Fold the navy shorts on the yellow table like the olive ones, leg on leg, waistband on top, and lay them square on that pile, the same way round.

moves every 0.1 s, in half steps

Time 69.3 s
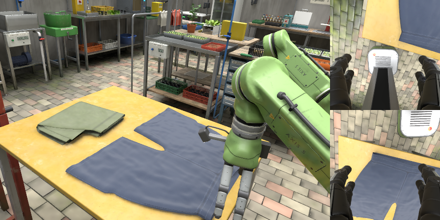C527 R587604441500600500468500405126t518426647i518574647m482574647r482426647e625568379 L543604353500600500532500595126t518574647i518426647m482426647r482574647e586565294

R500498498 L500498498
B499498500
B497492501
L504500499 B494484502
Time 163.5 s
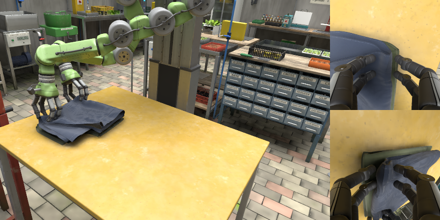C527 R403640525542584464583449477034t518475646i518525647m482525646r482475646e448594578 L382641482495598480407503538036t519526647i518474647m482474647r482526647e457554509

R495498503503500505500 L497494504501500504500
R489498506507502507500 L493490507503502507500
R486498508507502507500 L493492507503502507500
R486498508507502507500 L491490506502502509500
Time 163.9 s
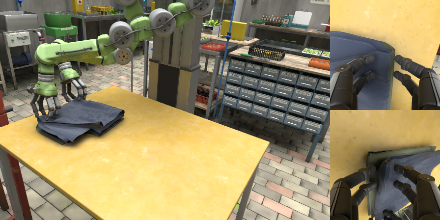C527 R400640527538586467584453474034t518475646i518525647m482525646r482475646e447593577 L380640483491598482408499539036t519526647i518474647m482474647r482526647e458556509

R484498507507500507500 L491494506502502509500
R482496509507500507500 L489496506502502509500
R482498509509502508500 L486496508502502509500
R482498509509502508500 L486498508502502509500
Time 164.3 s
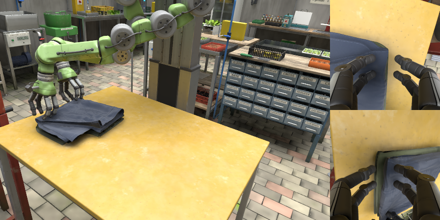C527 R396639528534590471586458472034t518475646i518525647m482525646r482475646e445593577 L377639484486598484408493540036t519526647i518474647m482474647r482526647e459558509

R482498509507502507500 L486496510504502509500
R484498509507502507500 L486496508504502509500
R484498509507500507500 L486496508502502509500
R482496507507500507500 L486496508502502511500
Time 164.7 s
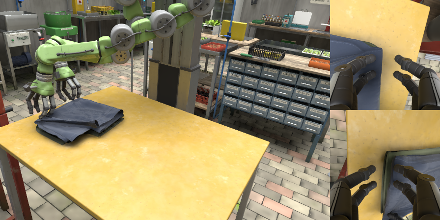C527 R391639530528593476588465468034t518475646i518525647m482525646r482475646e444592576 L373639486479597486410486541036t519526647i518474647m482474647r482526647e459558509

R482496509507502507500 L486496508502500511500
R484494509507502507500 L491494506503500507500
R487484506505500505500 L499482506
R491472502503500505500 L507474503500500498500
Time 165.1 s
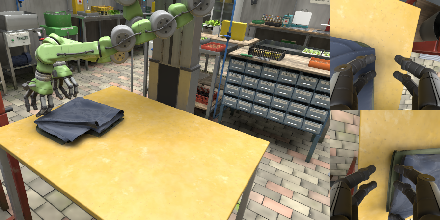C527 R387638532523595480590471466034t518475646i518525647m482525646r482475646e442591575 L370637488474596488411481541036t519526647i518474647m482474647r482526647e460559510

R493466503503500505500 L512470502499500496500
R491466502504500503500 L512468500499500496500
R491468502504500503500e489474494 L512470502501498496500e500498500
R493472503504500503500e494484497 L510474502501498496500e496488499
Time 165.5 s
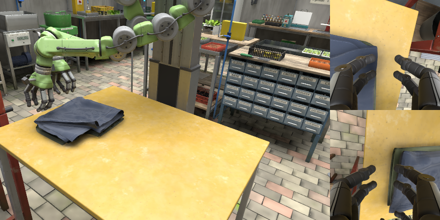C527 R384631532521596482590474465034t518475646i518525647m482525646r482475646e440587574 L372631488477597488410484541036t519526647i518474647m482474647r482526647e461560510

R498484502 Le494486499
L504496501
hold
hold
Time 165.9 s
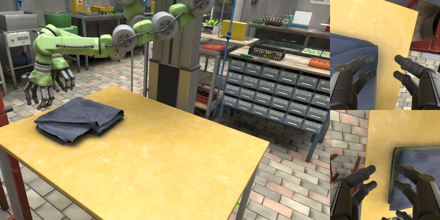C527 R383629533520597483590475465034t518475646i518525647m482525646r482475646e440587574 L372629488478597488410485540036t519526647i518474647m482474647r482526647e461559510

hold
hold
L506498499
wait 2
L502496500
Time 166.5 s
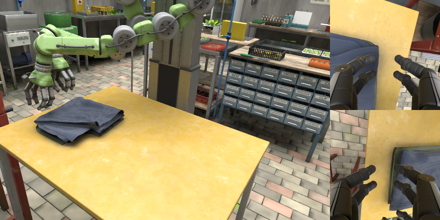C527 R384629533520597483590475465034t518475646i518525647m482525646r482475646e440587574 L372629488478597488410485540036t519526647i518474647m482474647r482526647e461559510

hold
Rt500498500i500502500m500502500r500499500 Lt500501500i500499500m500499500r500501500
R498490502t500493500i500507500m500507500r500493500 L511486496501500496500t500507500i500493500m500493500r500506500
R493478503t500487500i500513500m500513500r500487500 L522468490501500494500t500512500i500488500m500488500r500512500
